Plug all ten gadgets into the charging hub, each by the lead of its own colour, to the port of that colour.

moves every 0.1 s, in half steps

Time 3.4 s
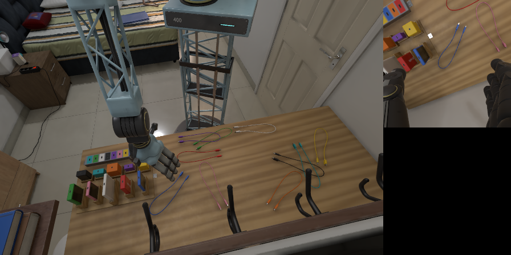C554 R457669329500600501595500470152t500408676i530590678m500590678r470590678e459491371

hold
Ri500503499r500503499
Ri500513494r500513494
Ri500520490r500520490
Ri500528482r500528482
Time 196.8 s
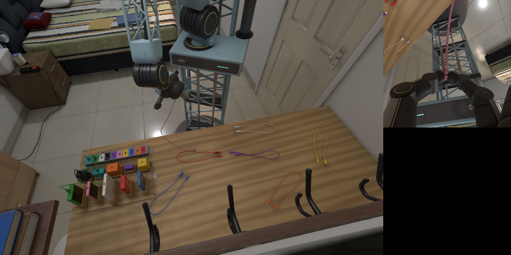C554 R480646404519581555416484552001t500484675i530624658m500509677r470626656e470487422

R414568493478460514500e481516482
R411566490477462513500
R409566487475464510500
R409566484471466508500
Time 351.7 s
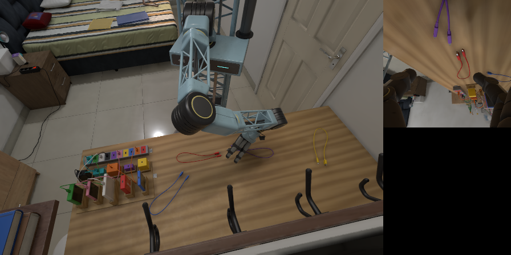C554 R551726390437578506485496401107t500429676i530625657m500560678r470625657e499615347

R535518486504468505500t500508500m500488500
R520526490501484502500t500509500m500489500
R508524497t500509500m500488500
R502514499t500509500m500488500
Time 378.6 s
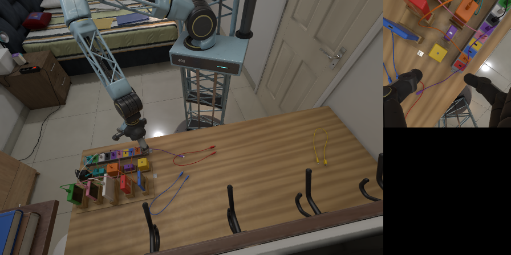C554 R428698371488599499436493577076t500441676i530625657m500540670r470623658e398543439

R586514510517548477500t500510500m500490490e492536471
R584520511515548473500t500509497m500490495e485544484
R583526512512548473500t500510492m500490498e481552492
R583534512509548473500t500511487m500494499e478562497
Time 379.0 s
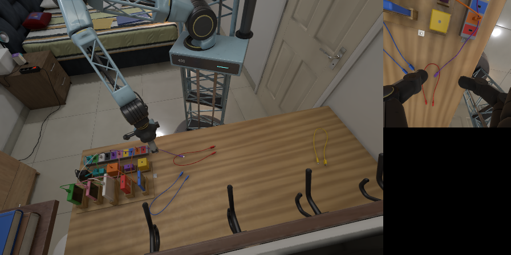C554 R447702375507599512466491594052t500453673i530625657m500528660r470623658e396551435

R580548512506548472500t500511484m500495499e472572506
R574560511504546472500t500510488m500496500e470582513
R567574511502546473500t500509493e469592516
R563586512500544474500t500507498e469602522
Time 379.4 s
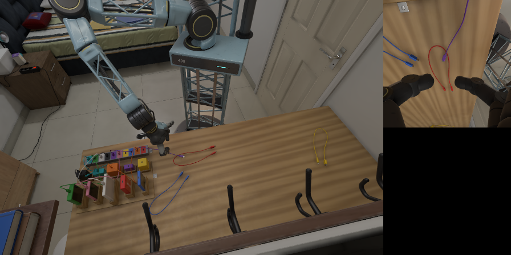C554 R464714378529595510498490600033t500466657i530625657m500523660r470623658e390568436

R554588511497540477500t500506501e474600522
R542582508497532482500t500506501e480588520
R528568504496522488500t500502501m500499500
R514552502498512494500t500504499i500498502m500494498r500499500
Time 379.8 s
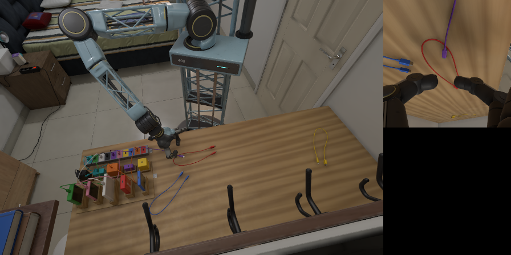C554 R474731380543590500521490597026t500472658i530625657m500522660r470623658e386587439

R504532502t500501500i500499500m500499500r500501498
R500514500
Rt500503500i500501499m500503501r500503497
Ri500505496r500503497
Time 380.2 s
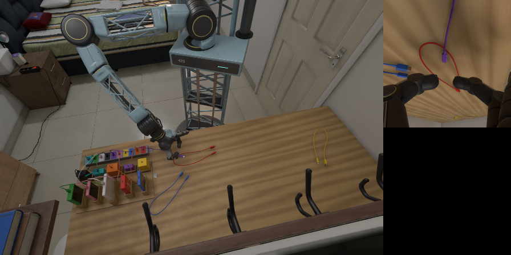C554 R474735380543590499522490597023t500474658i530620661m500520660r470619662e386590438

Ri500505496r500503497
R503514498t500501500r500503497
R509538493r500503497
R511556491
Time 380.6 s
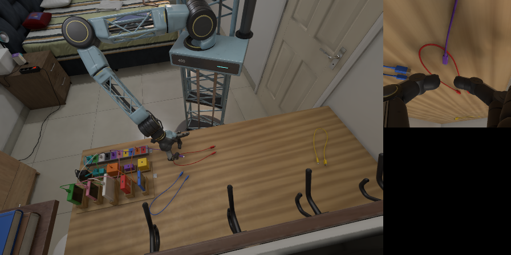C554 R475739380543590499522490597022t500476658i530624658m500522660r470617664e386593436

R508562494
R503554498e506550488
R500540500r500506495
R499524498
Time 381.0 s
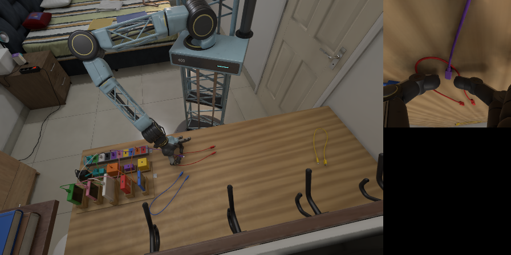C554 R476750379544590499522490597022t500476658i530623658m500522660r470616665e388603433

R500512497
R498502494r500505496
R497500490r500505496
R495500484r500505496
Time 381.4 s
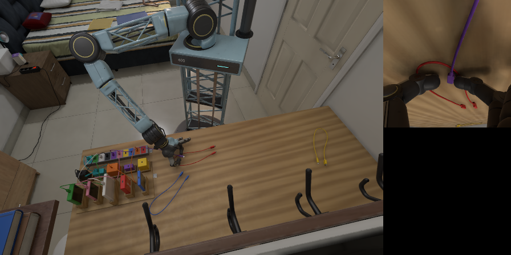C554 R476752378543590499522490597022t500476658i530623658m500522660r470620661e388605432

R495500481r500504496
R497498487r500503497
R499496496
R498490504
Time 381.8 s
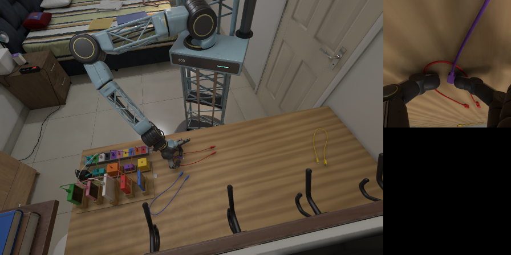C554 R475751375543590499522490597022t500476658i530623658m500522660r470624657e388605431

R496480511
R493472513
R490470510
R495478506
